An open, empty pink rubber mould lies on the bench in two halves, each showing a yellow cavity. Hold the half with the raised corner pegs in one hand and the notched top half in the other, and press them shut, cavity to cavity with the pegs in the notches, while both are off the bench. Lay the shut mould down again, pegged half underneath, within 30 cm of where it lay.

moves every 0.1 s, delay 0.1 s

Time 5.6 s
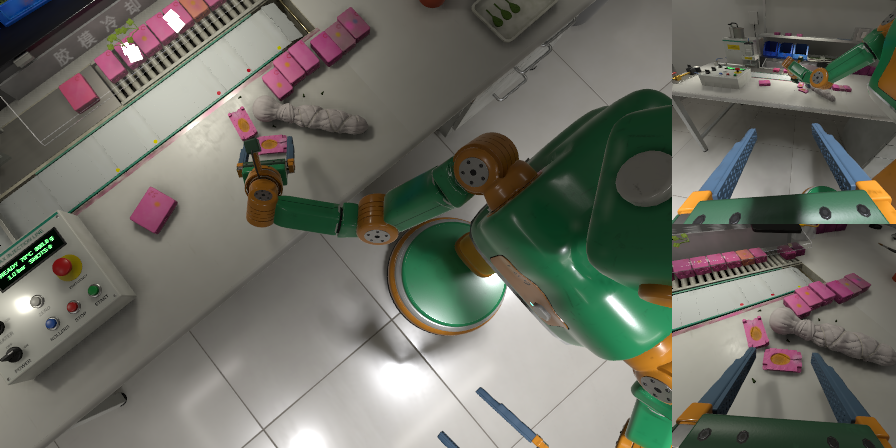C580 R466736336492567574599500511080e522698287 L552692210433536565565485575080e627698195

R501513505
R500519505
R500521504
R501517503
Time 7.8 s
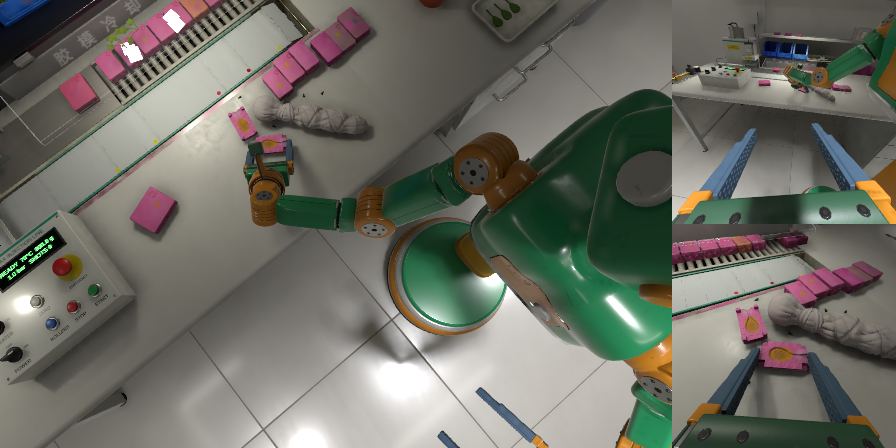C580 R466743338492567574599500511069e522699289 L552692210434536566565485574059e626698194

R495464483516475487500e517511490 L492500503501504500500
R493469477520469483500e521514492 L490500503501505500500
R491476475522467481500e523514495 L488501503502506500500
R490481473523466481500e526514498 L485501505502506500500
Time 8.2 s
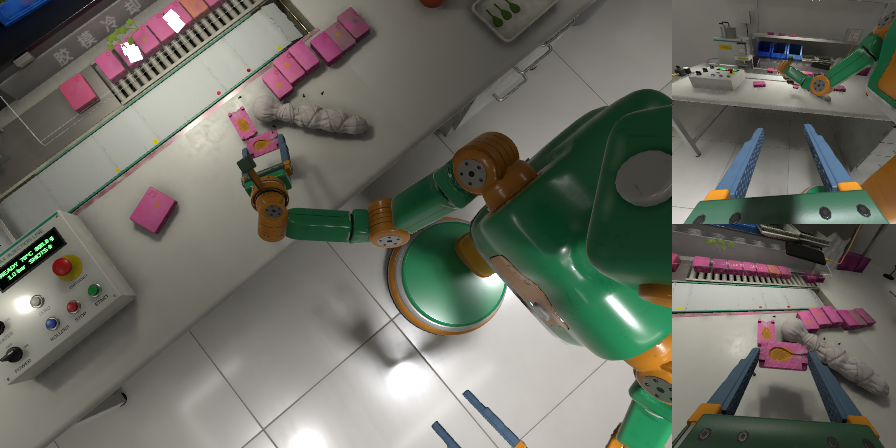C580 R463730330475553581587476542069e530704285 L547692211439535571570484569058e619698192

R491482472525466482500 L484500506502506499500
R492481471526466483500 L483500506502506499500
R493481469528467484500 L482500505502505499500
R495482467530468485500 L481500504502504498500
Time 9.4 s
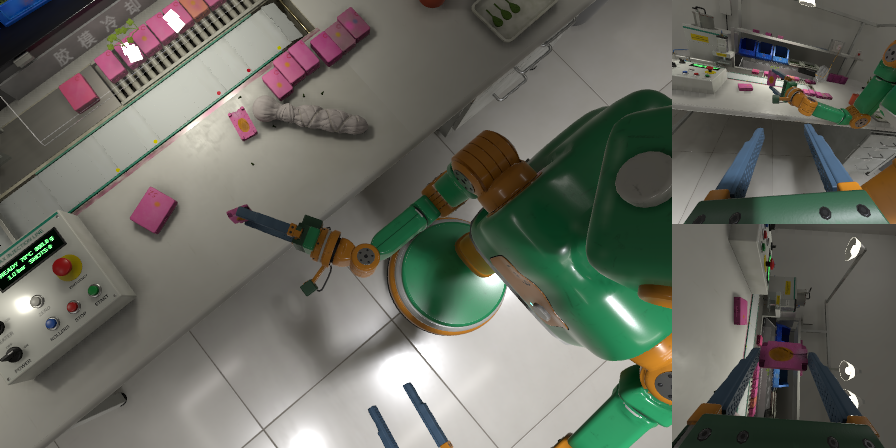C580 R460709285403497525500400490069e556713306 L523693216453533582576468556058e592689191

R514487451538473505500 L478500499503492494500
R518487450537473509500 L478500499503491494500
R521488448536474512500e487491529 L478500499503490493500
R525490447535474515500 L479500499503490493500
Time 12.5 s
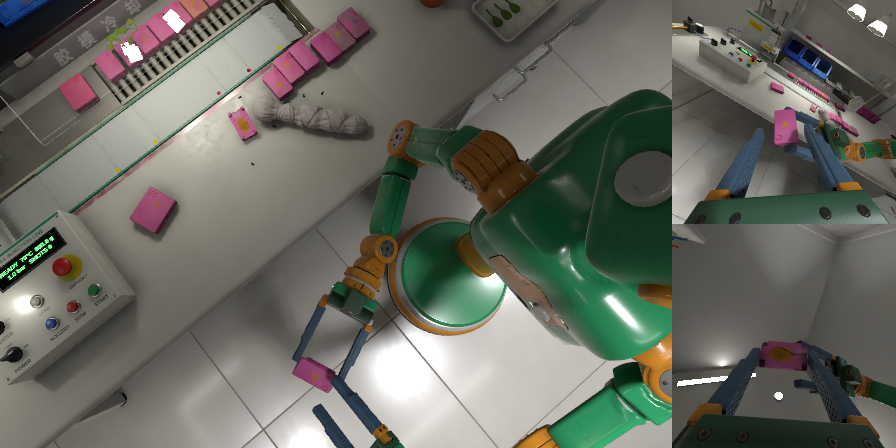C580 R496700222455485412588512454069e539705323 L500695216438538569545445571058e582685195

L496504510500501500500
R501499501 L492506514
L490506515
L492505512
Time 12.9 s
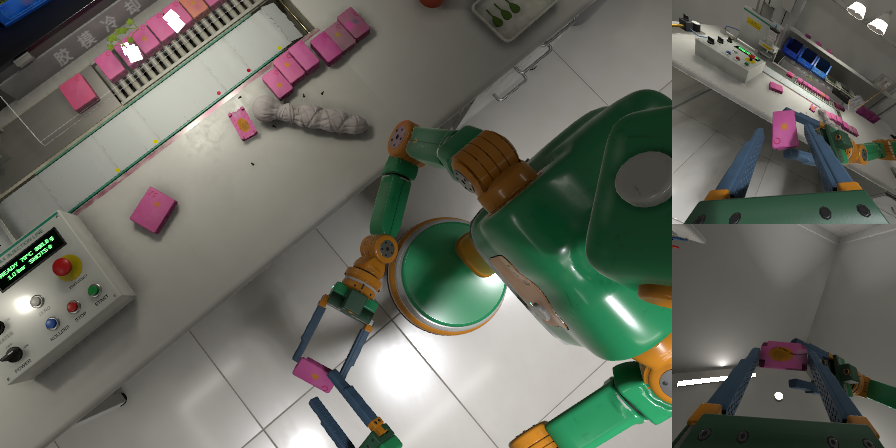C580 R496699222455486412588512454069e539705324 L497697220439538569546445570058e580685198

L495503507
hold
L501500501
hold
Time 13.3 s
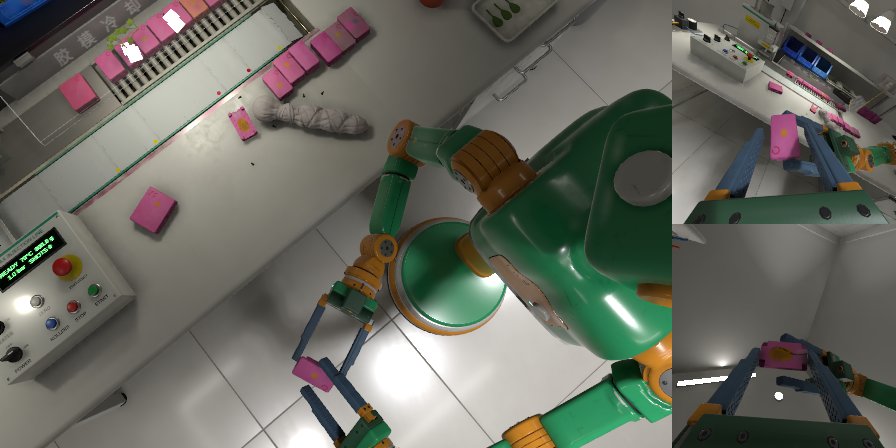C580 R496699222455485412588512454069e539705324 L495698223439538569545445570058e578684199

hold
L502500500501500500460
L502500500501500500460
L502499500500500500460
L502499500499500501490
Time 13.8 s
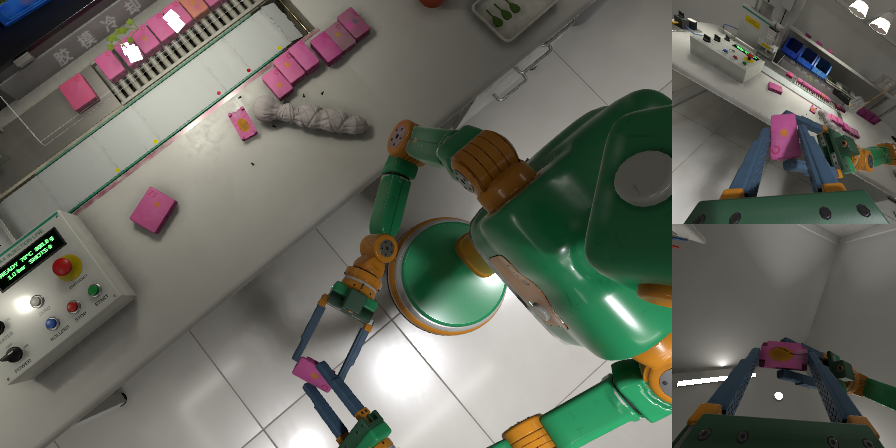C580 R496699222455485412588512454069e539705324 L495698223439537570545444570039e579685199

L502500500500500501490
L501500500500500500490
hold
hold
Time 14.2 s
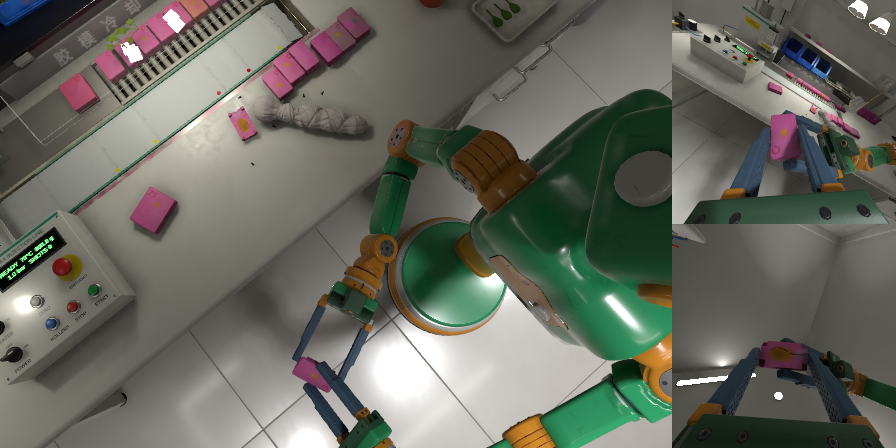C580 R496699222455485412588512453069e539705323 L495698223439538570546445570039e578684199

hold
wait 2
R502500500500499500511
hold
hold
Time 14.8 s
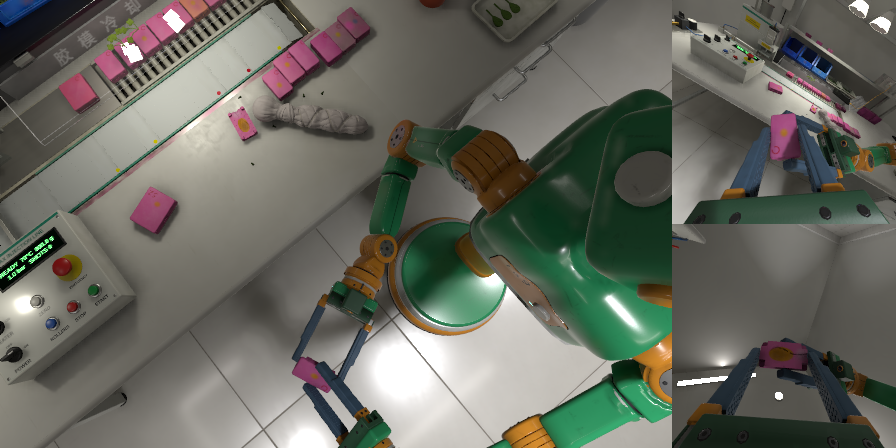C580 R496700222456485412588512454079e538704324 L495698223439538569545445570039e578684199

R501499500
Re497499499
hold
R504501506
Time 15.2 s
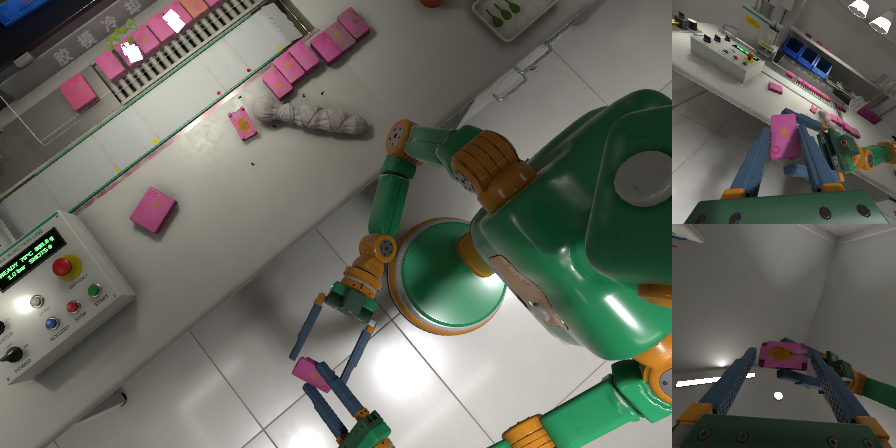C580 R496699222456485411588512454080e538704324 L495698223439538569545445570039e578684199

R510503517
R510504530497501496500
R505503543490503488500
R496500548482504479500
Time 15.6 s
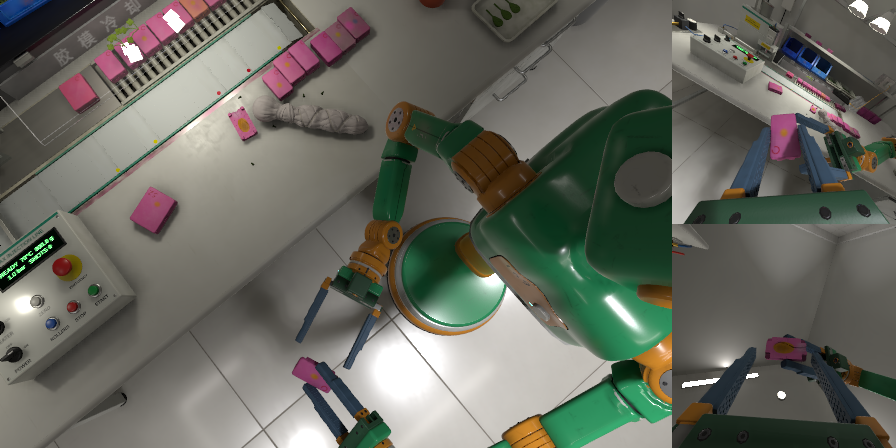C580 R498701234453485413588502452080e537697334 L495698223439538570546445570039e578684199

R486498547476505472500
R478498545473507468500 L504500500499502502500
R475499545471508467500 L508499501496504504500
R475501546469508469500 L514498502493508507500
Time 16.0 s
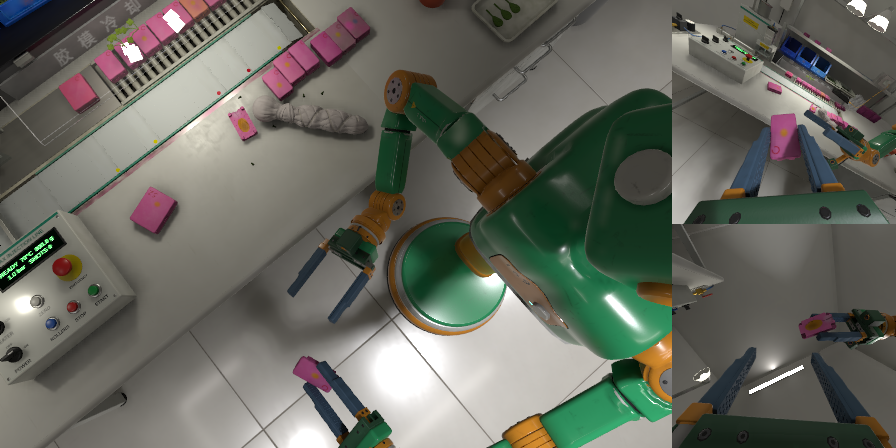C580 R490701253438480424572448454080e536687342 L496698223439538570549448570039e579685199

R476502547468509471500 L519497503490511509500
R476503548467511472500 L523497503488514511500
R475504548466512473500e503494505 L527497503486516513500
R476505548465513475500e503496504 L532499503485518514500
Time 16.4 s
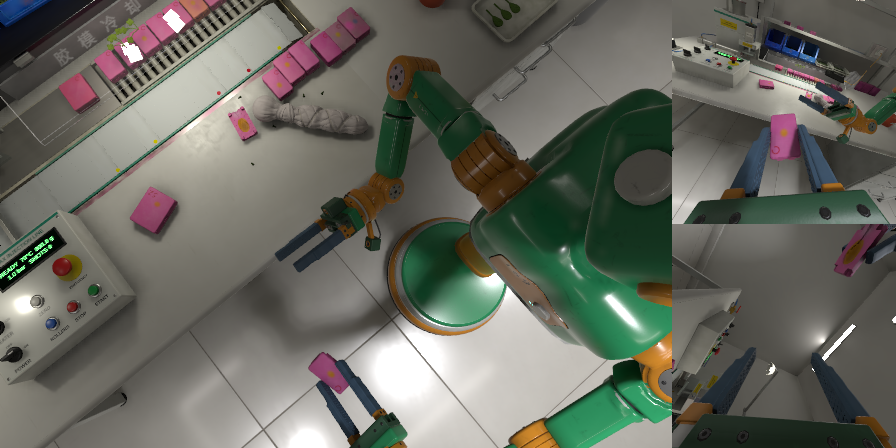C580 R479702273420480443537409481080e537682345 L504697224446541573568469567039e583687196

R477507548465514477500e506499503 L536503502485519513500
R478509549464516479500e509503502 L539506500486518511500
R478510549463519482500e511508500 L540509497488516509500
R480512548464521484500 L540512495490513505500
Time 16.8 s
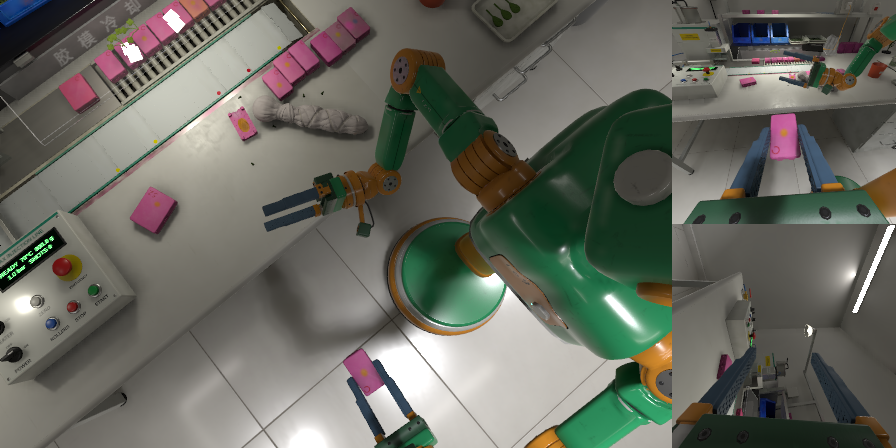C580 R469706292405485471507403525080e539682346 L519699224456548576585495553039e590690193

R481514547464522485500 L538515494492510502500
R483516546464524487500 L535516493494507499500
R485518545464526490500 L531516493496505498500
R487520544465528492500 L526514494497503498500
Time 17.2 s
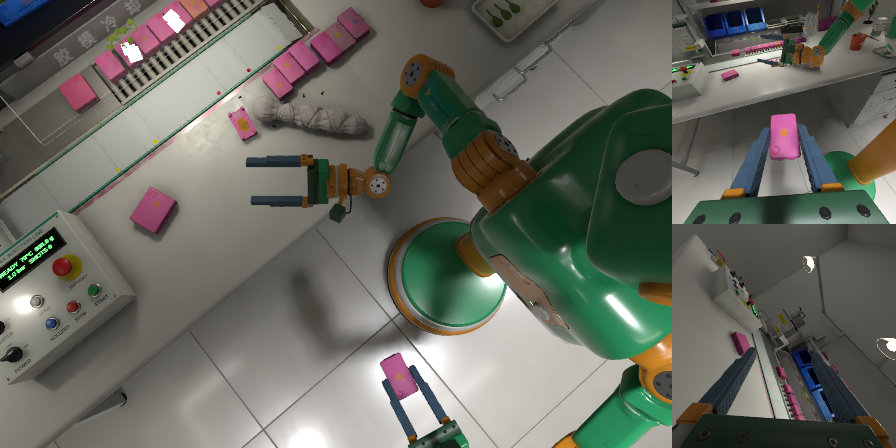C580 R460712311400498508506427568080e544688344 L533705221463555575590501544039e600693190

R489521541467529493500e500523482 L520511495498502498500
R491522538469530494500 L513507497499502498500
R493524535470531496500 L507503499
R495525533471532497500
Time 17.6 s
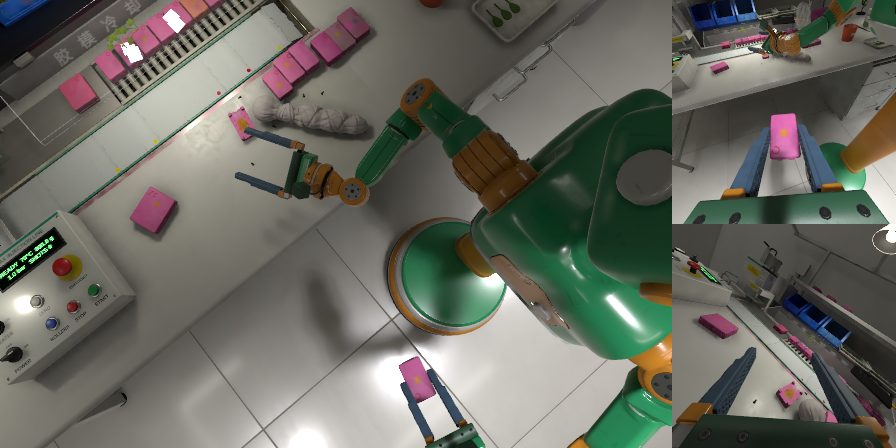C580 R455721327412518545535461585080e543698335 L539708220466557574591500542039e604694190

R497525530472532498500 L501500500
R498525527474532498500
R500525524475532499500e476511458
R501524519478529499500e477507458
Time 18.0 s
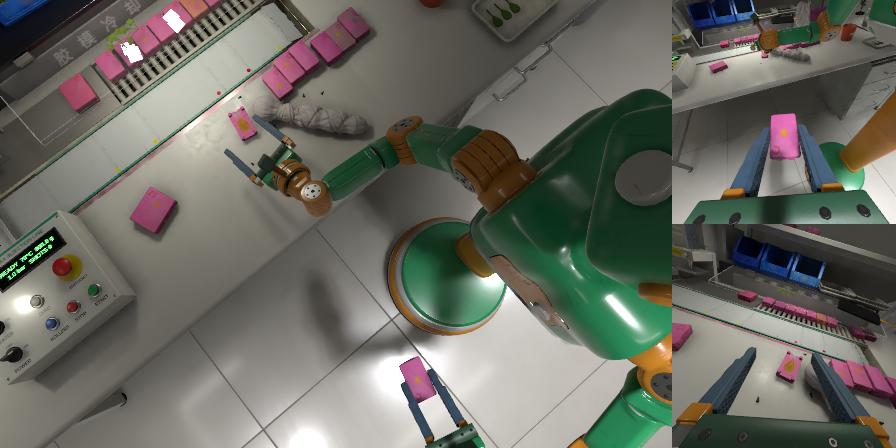C580 R453731339440541569572490569080e535705320 L539709220466557574591500542039e604694190

R502520513483523499500e479501465
R502513507489515500500e484498477
R502505502494507500500e492498488
R502501500
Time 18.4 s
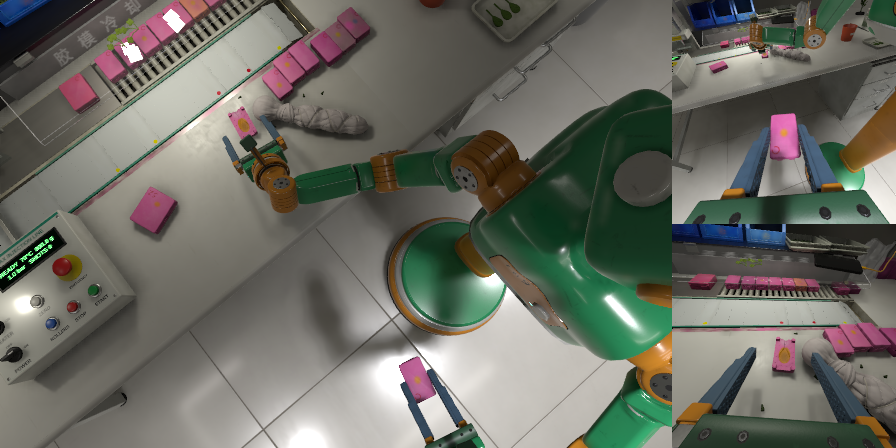C580 R453737343458554573586500551080e529705310 L539709220466557574591500542039e604694190

hold
hold
hold
hold
R503506498500500500470
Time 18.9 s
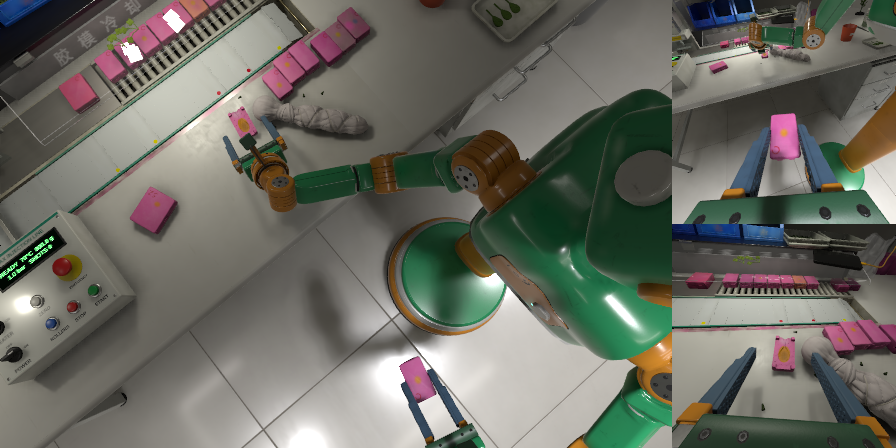C580 R453737343458555572586500551080e529705310 L539709220466557575591500542039e604694190

R503514497
R501519501
R499520505
R498516507
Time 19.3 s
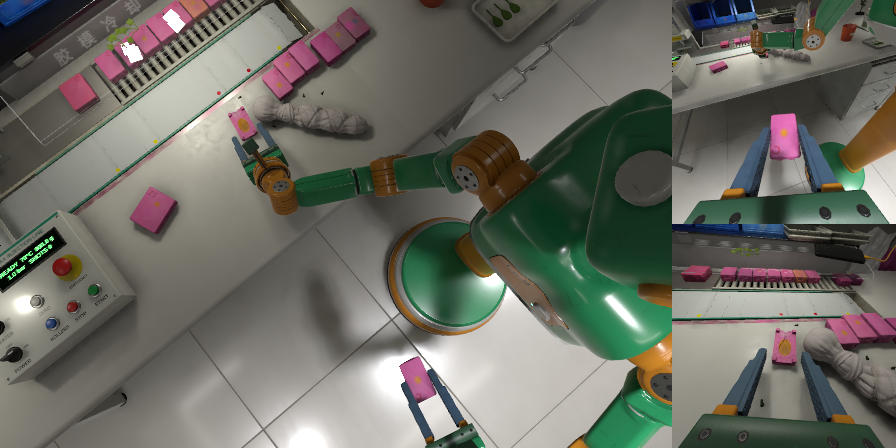C580 R453745344458554573586499551050e529705309 L539709220466557574591500542039e604694190

R498509506
R499503503
hold
hold
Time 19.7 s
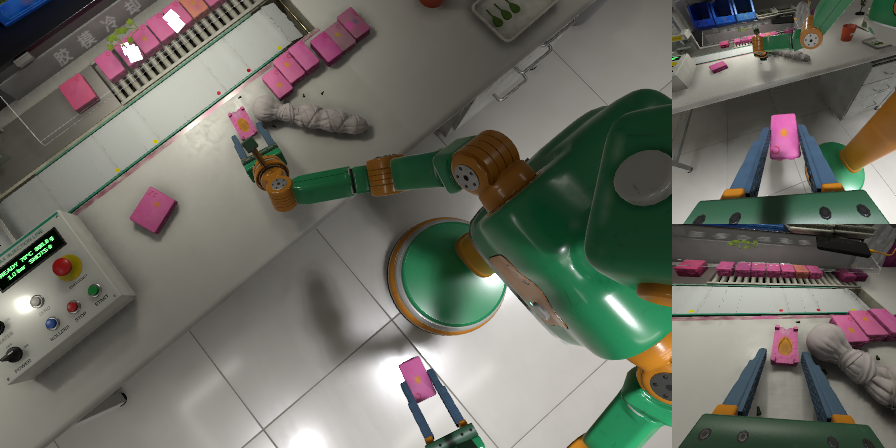C580 R452747345458555572586500551050e527704308 L539709220466557575591500542039e604694190

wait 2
R501499500500501500484
hold
R501499500500500501500
R501499500500499501493
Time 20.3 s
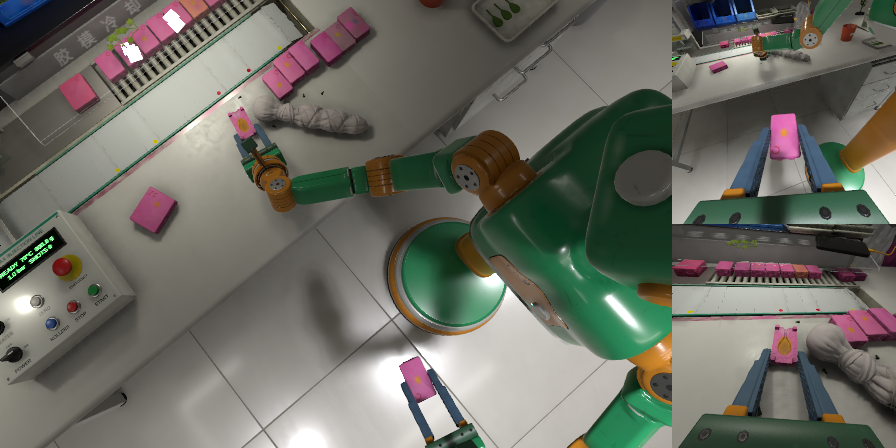C580 R452747345458555573587500550038e527704308 L539709220466557575591500542039e604694190

hold
R502500500500500500500
hold
hold
R503488496
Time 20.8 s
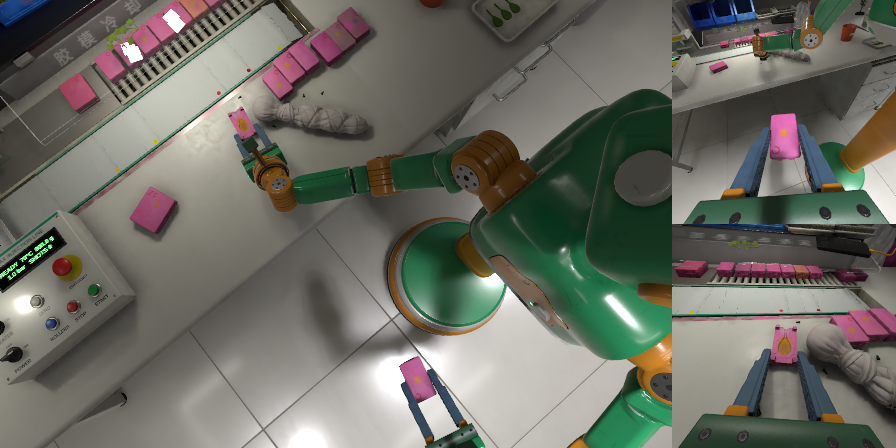C580 R452747345458554572586500551037e528704308 L539709220466557575591500542039e604694190

R506478490
R517476477500499500500e515509499
R528481466501498500500e523513496
R535490459501497500500e528514491
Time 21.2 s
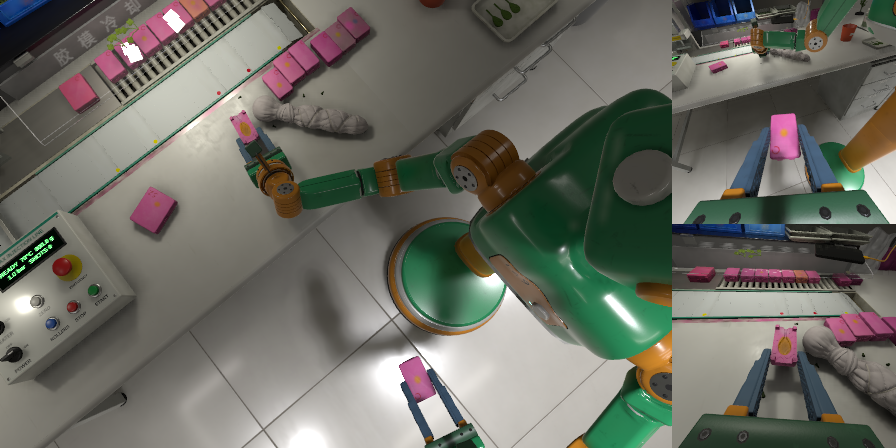C580 R458739336456555571585500553037e534708308 L539709220466557575591499542039e604694190

R537497457501496500500e528512487
R538501456500496500500e528510486
R538502456500496500500e527508485
R538502456500496499500e526506483
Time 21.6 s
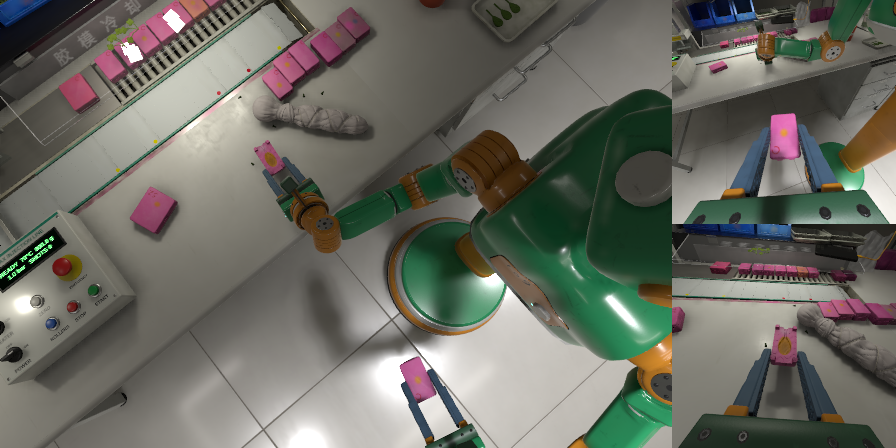C580 R474738318450554568581500559037e547712304 L539709220466557575591499542039e604694190

R538502456500496499500
R537503456500496500500e529501475
R534506459500497500500
R527510468500498500500
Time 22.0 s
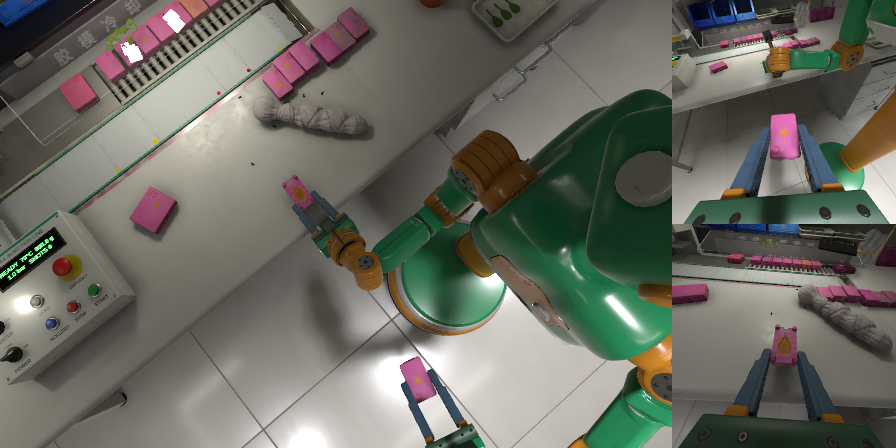C580 R491740298446554565577500564037e559713295 L539709220466557575591500542039e604694190

R518514480
R508511490499499499500
R503505497
hold
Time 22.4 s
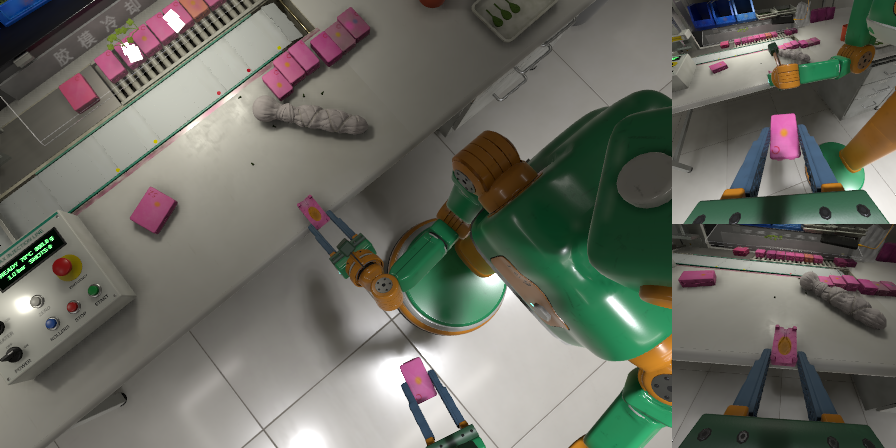C580 R494744294446555564576500565037e562713292 L539709220466557575591500542039e604694190

hold
R501500500
hold
hold
R501502500
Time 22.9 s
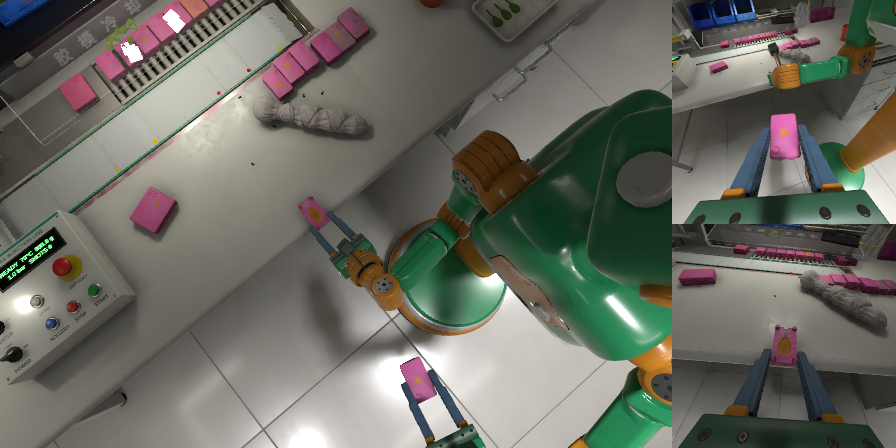C580 R494744294446555564576500565037e562713292 L539709220466557575591500542039e604694190

R502504499500499500500
R502505499
R502505499
R501505500
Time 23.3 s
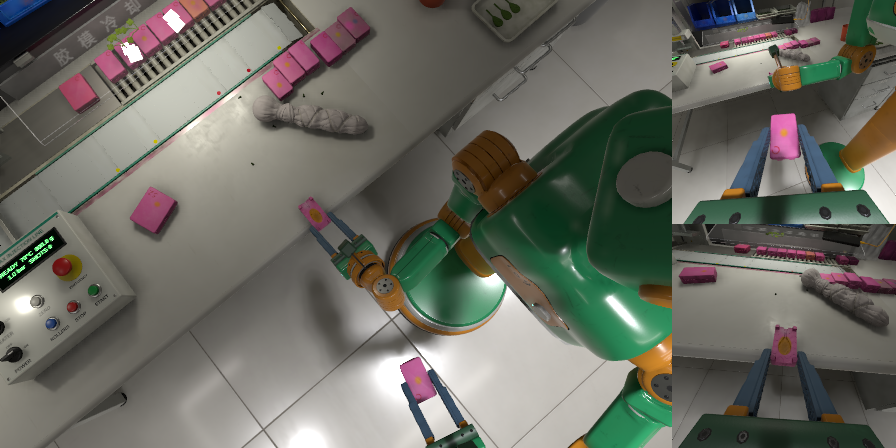C580 R495745293445555564576500565037e563713292 L539709220466557575591500542039e604694190

R500504500
R500504501
R501504501
R501500501
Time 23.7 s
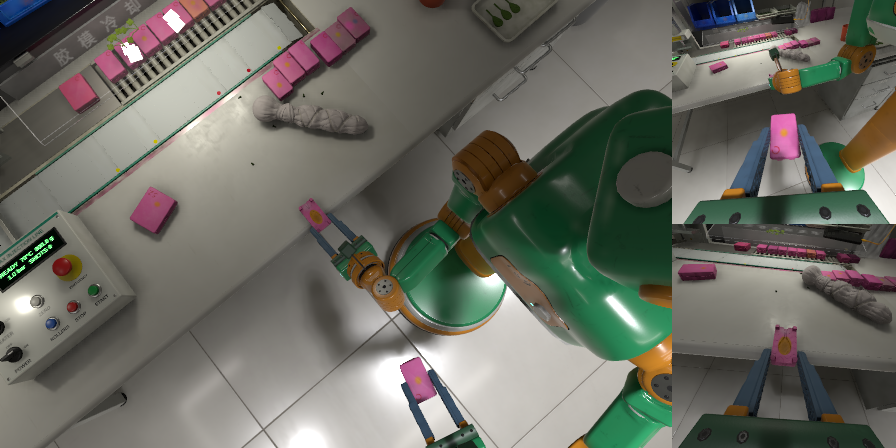C580 R495747293445554564576500565037e562713292 L539709220466557575591500542039e604694190

hold
hold
hold
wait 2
R501500501500500500517
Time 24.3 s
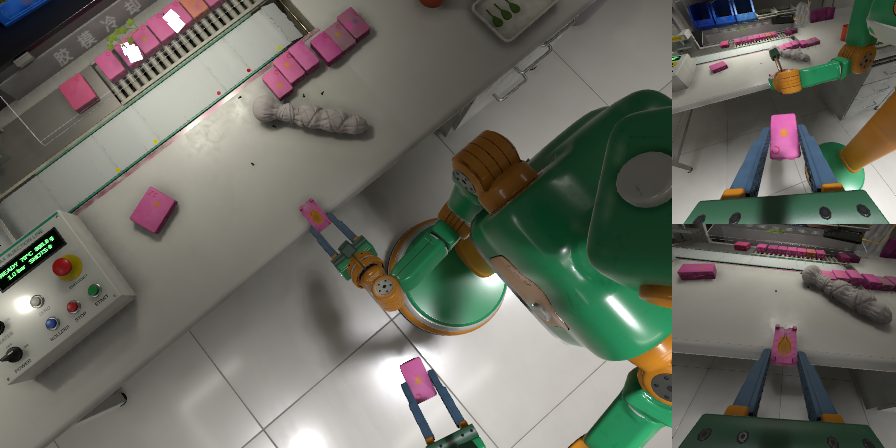C580 R495747293445555563576500565037e563713292 L539709220466557575591500542039e604694190

hold
hold
hold
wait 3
R500502501504500503500
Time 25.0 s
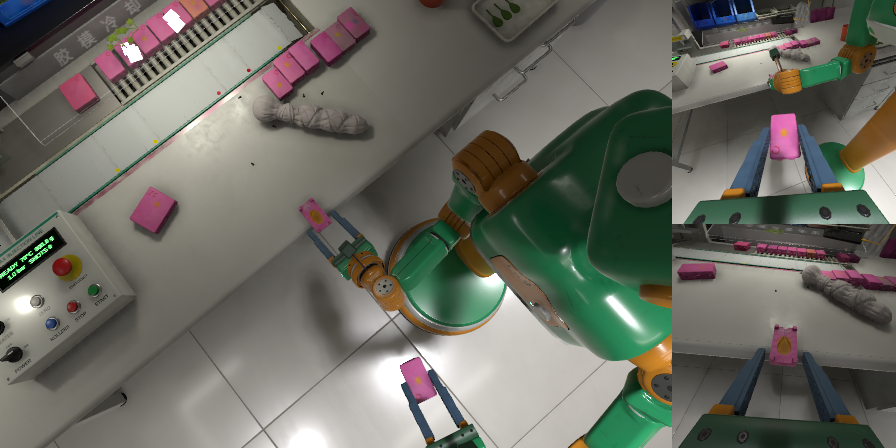C580 R495747293446555563576500565054e563713292 L539709220466557575591500542039e604694190

R500505501509501507500
R500506501512501510500
R500506500513500511500
R500504500510500509500
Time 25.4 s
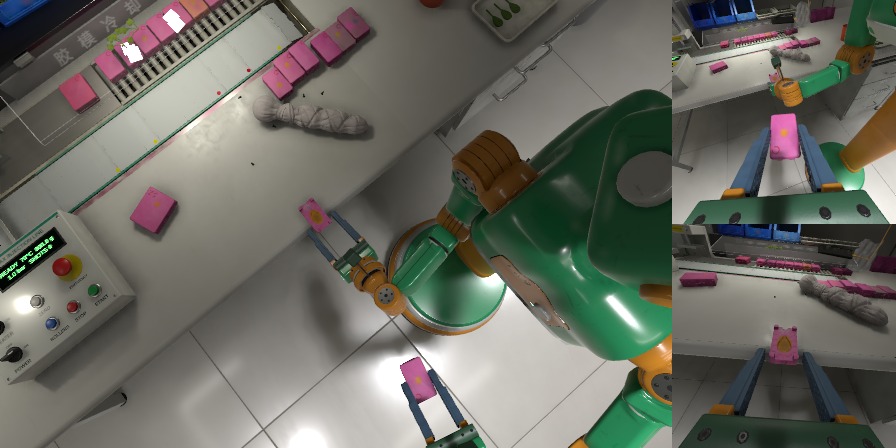C580 R495749294441539571577499564054e560712289 L539709220466557574591500542039e604694190

R500502501
hold
hold
R501500501500499500500
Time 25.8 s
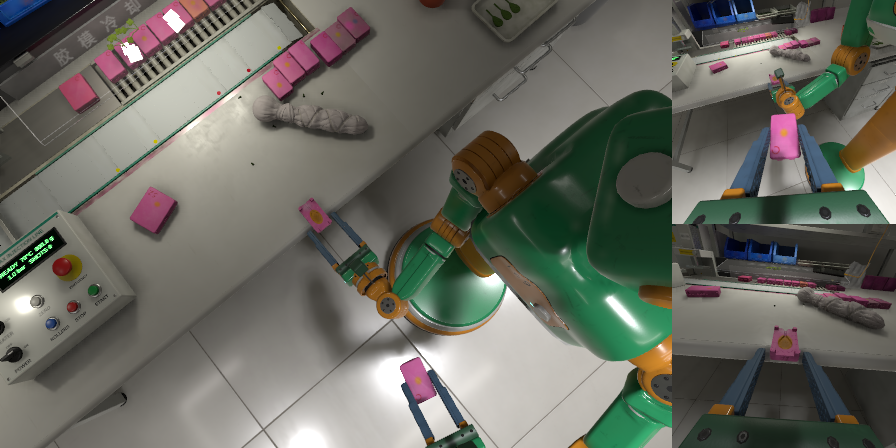C580 R494750294439531573577500564054e559712288 L539709220466557575591500542039e604694190

R500500500
R500500500500500500480
hold
hold
